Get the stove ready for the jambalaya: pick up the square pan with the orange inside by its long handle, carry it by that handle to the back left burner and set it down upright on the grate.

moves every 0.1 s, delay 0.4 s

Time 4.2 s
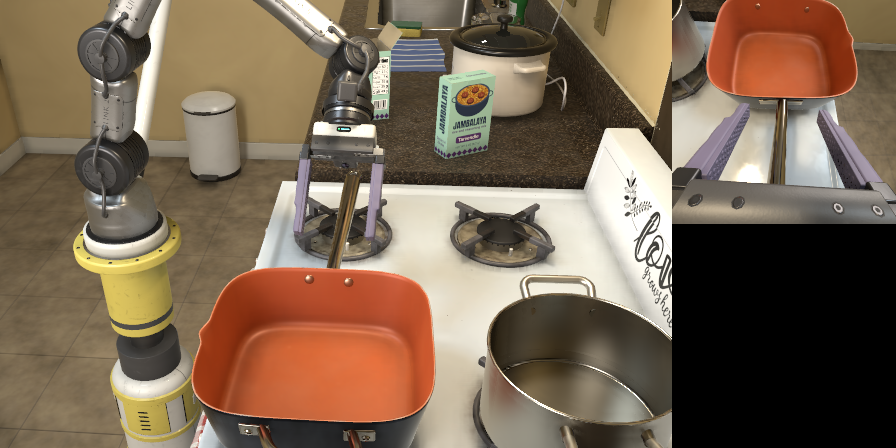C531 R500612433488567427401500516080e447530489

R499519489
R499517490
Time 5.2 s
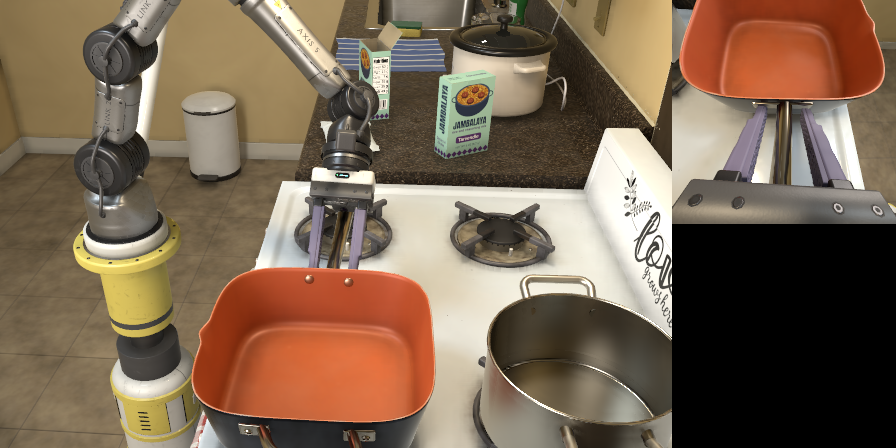C531 R499625425488567427401500516039e454535484

hold
hold
hold
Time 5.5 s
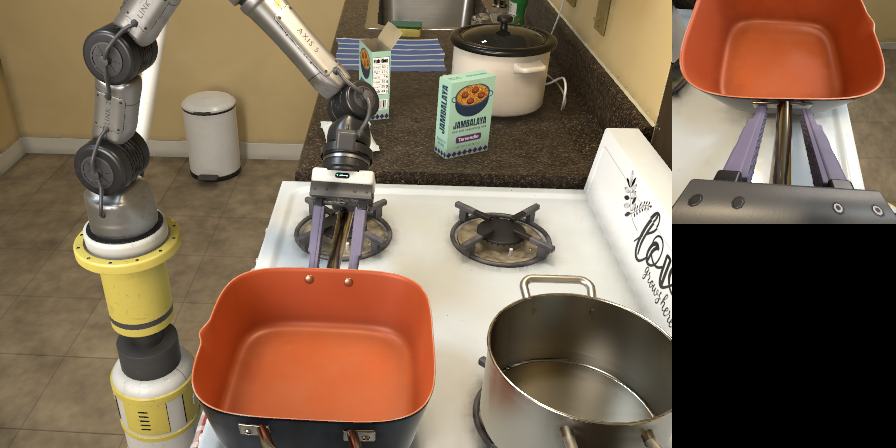C531 R499625425488567427401500516038e454535484

hold
hold
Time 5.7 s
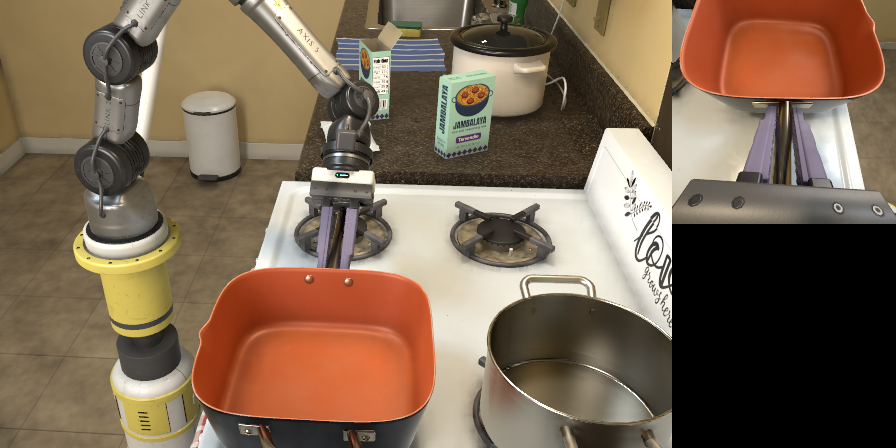C531 R499625425488567427401500516017e454535484

R500497500
R500493499499500500500
R500489499
R500486500497500500500
R501486500496500500500
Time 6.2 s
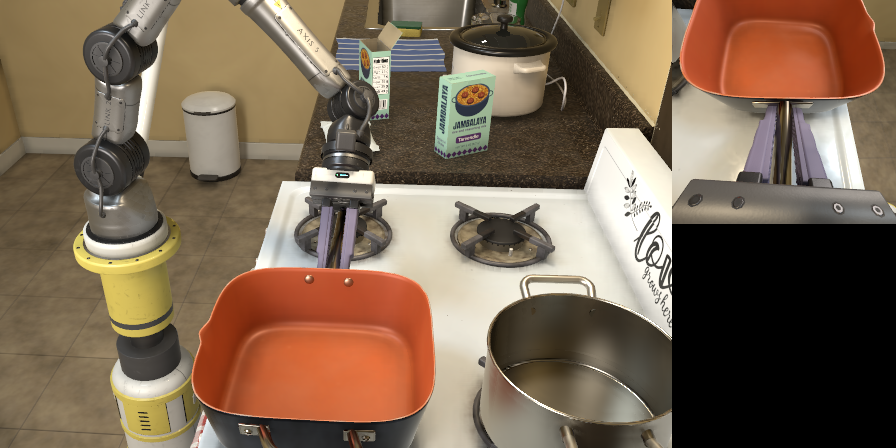C531 R499625425488567427401500516017e454535484

R501484498494500500500
R501482499
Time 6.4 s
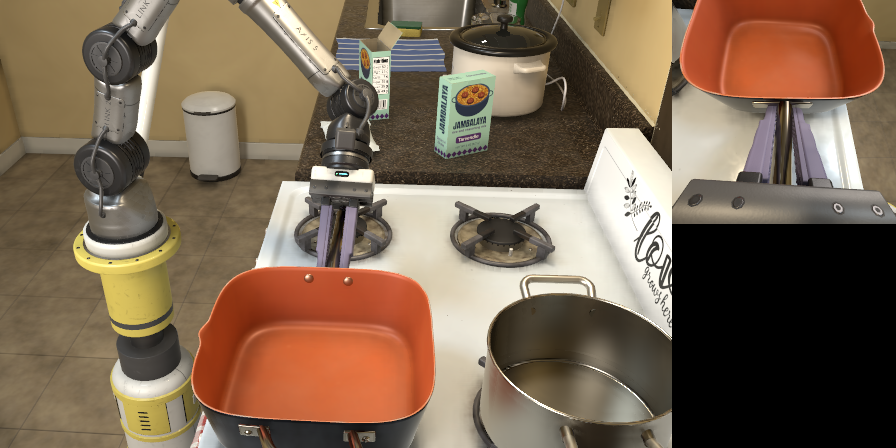C531 R499624425488567427401499516017e453534484

R500483501493500500500
R500486500493500501500
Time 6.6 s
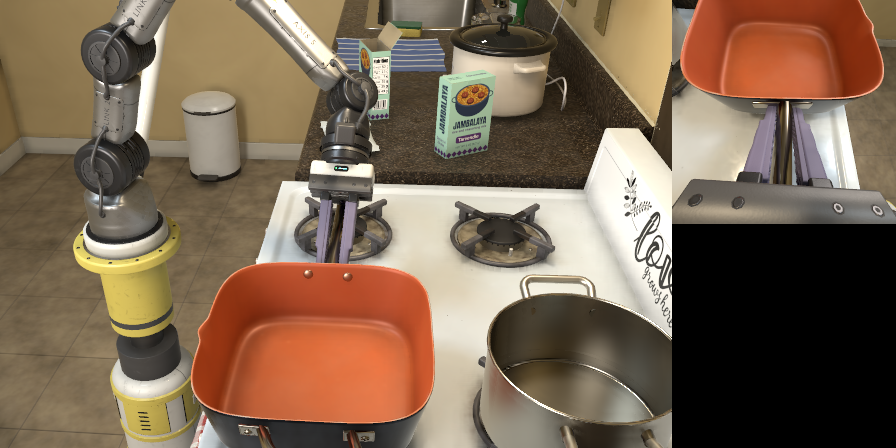C531 R499623425488569428401499516017e452533485

R500489500
R500492500
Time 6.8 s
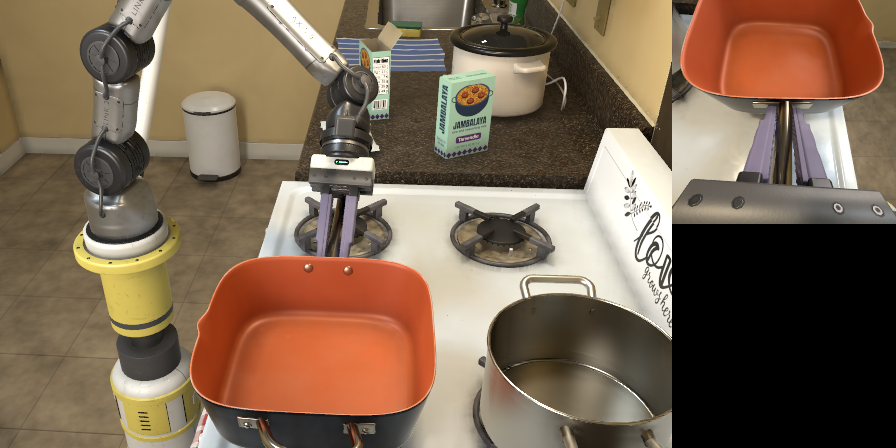C531 R499620425488568427401500516017e451533485

R500495499495500500500
R500496499494500500500
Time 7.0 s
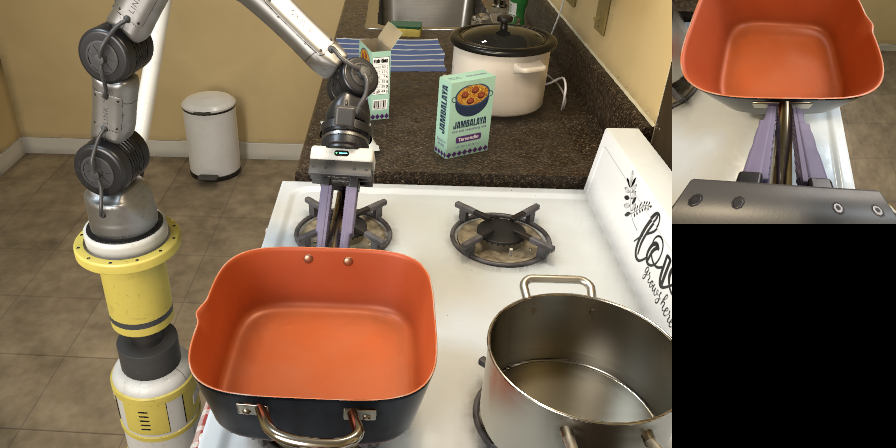C531 R499617425488566426401500516017e450532486

hold
hold
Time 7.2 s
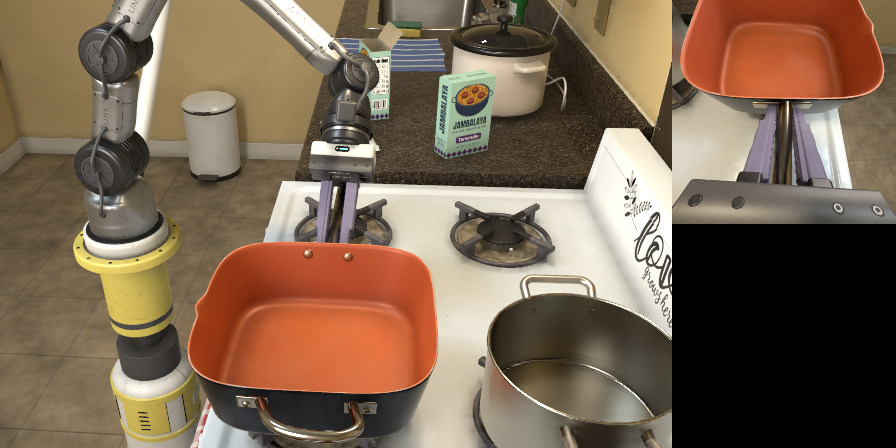C531 R499616425487566426401499516017e449532486

hold
hold
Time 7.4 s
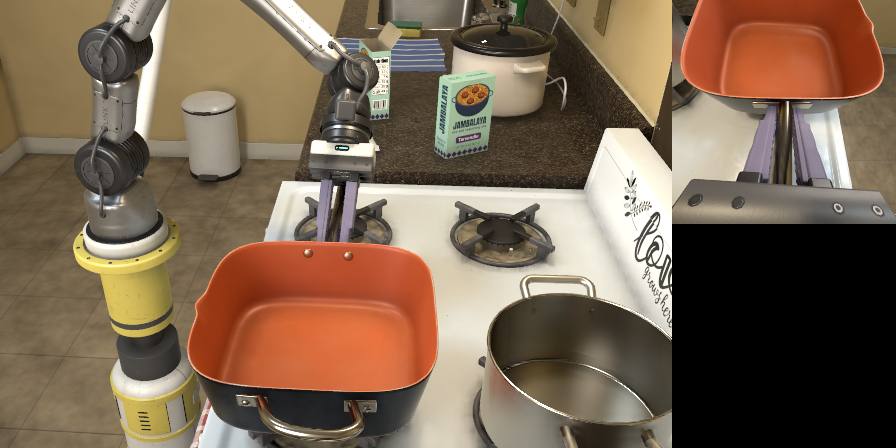C531 R499615425488565425401500516017e449532486

R500496499
R500495499495500501500
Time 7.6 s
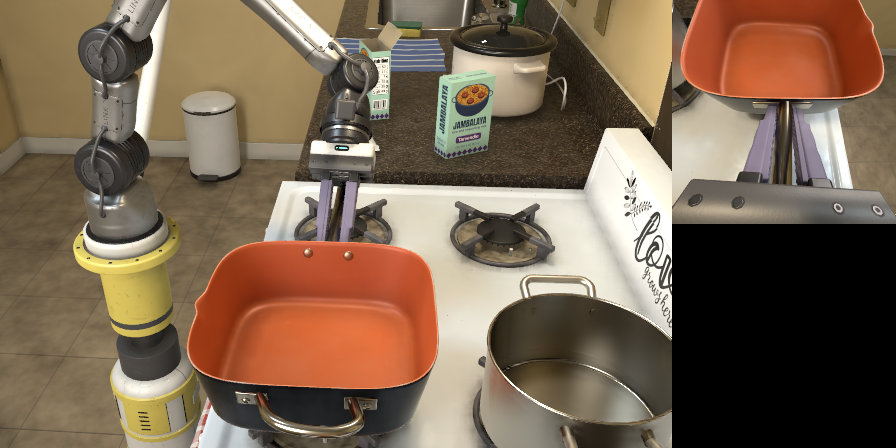C531 R499615425488565425401500516017e449532486

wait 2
R500497500
hold
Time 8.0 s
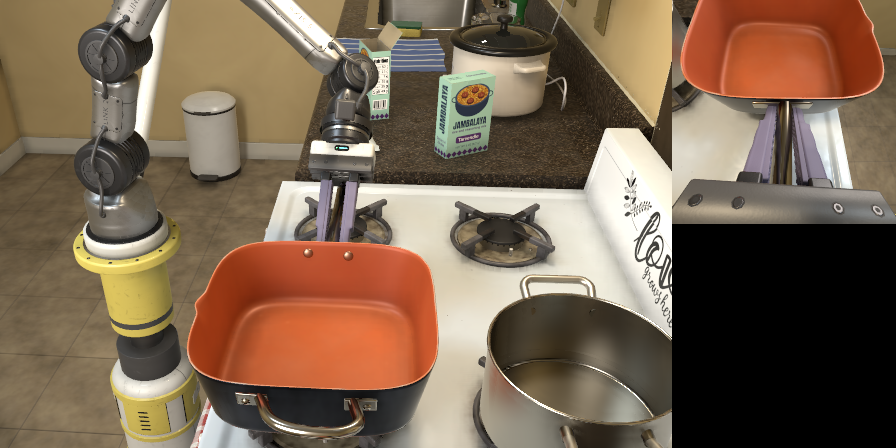C531 R499615425488565425401500516017e449532486

R500496503
R499494509
R499491517495500500500
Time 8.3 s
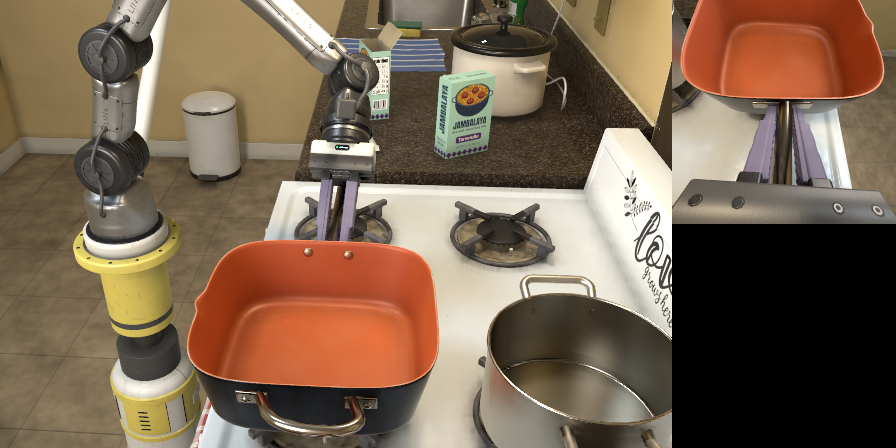C531 R499615425488565425401500516017e449532486

R500489525495499500500
R501488533496498500500
R503487541496497501500
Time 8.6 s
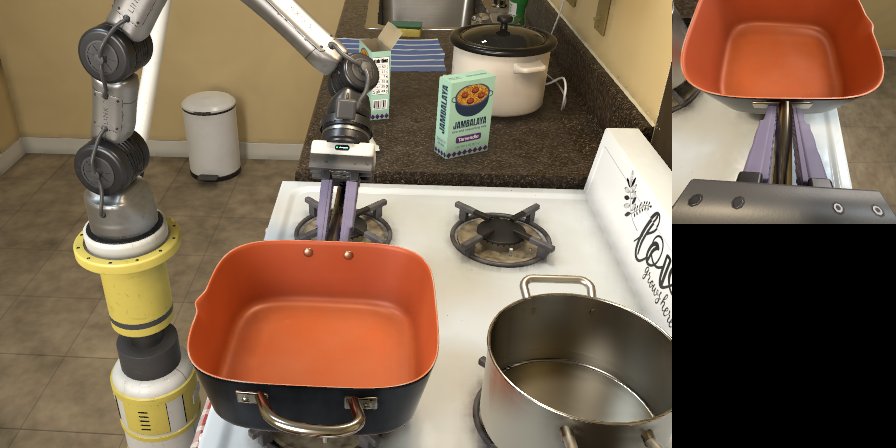C531 R499615426488565425401500516017e449532486

R506486547496495501500
R510486550496493500500
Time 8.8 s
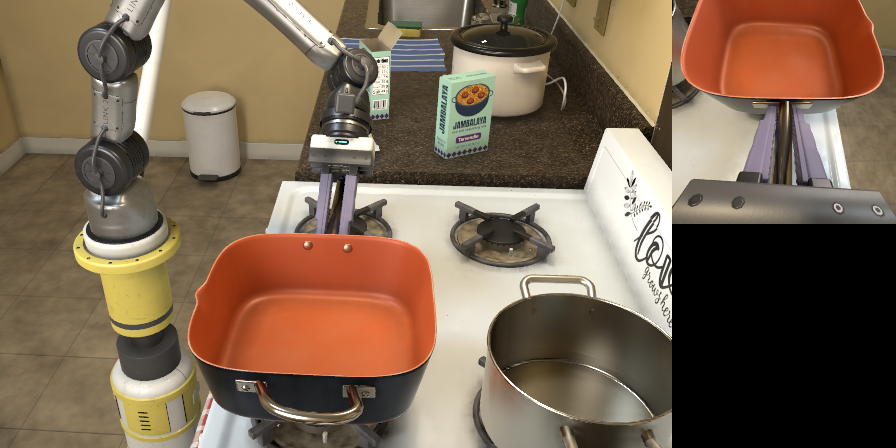C531 R499614429487564425401500516017e448531488

R513487551497491500500
R516488551497489500500
